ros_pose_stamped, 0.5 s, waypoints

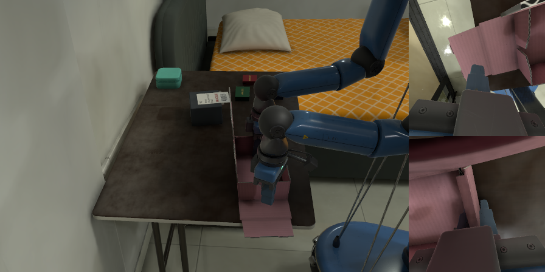R 475 -173 17, 10 -1 -99, -16 -99 0, 14. L 526 129 97, 4 -1 -100, -59 -80 -1, 0. Camera 763 884 828, -10 -82 -57, -99 15 -4
right_pose: {position: {x: 0.4748, y: -0.1734, z: 0.0168}, orientation: {x: 0.995, y: -0.081, z: 0.052, w: 0.003}}
right_gripper: {position: 0.0139}
left_pose: {position: {x: 0.5257, y: 0.1292, z: 0.0975}, orientation: {x: 0.950, y: -0.313, z: 0.020, w: 0.001}}
left_gripper: {position: 0.0000}

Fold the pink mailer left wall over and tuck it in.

right_pose: {position: {x: 0.4745, y: -0.1735, z: 0.0146}, orientation: {x: 0.995, y: -0.082, z: 0.050, w: 0.004}}
right_gripper: {position: 0.0123}
left_pose: {position: {x: 0.5357, y: 0.1894, z: 0.0656}, orientation: {x: 0.996, y: -0.088, z: 0.023, w: -0.001}}
left_gripper: {position: 0.0007}
